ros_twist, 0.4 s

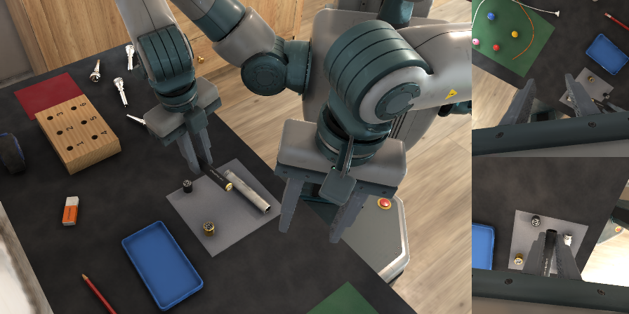R 330 -342 80, -4 16 -99, -78 62 13, 19. L 546 -143 241, -1 -7 -100, -4 -100 7, 56. Camera 873 -203 738, -65 -8 -75, -15 99 2

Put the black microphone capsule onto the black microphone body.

right_twist: {linear: {x: -0.021, y: -0.165, z: 0.032}, angular: {x: 0.37, y: -0.22, z: 0.55}}
right_gripper: {position: 0.000}
left_twist: {linear: {x: -0.146, y: -0.148, z: -0.118}, angular: {x: -0.19, y: 0.01, z: -0.11}}
left_gripper: {position: 0.038}
